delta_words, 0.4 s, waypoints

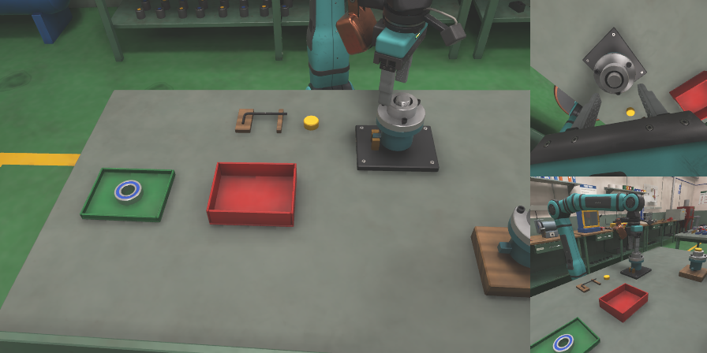R 191 513 687, -1 100 0, -54 0 -84, 66. Camera 662, -5 73 68, 100 7 0

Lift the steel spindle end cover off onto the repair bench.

R right 19 down 33 near 9 cw 1
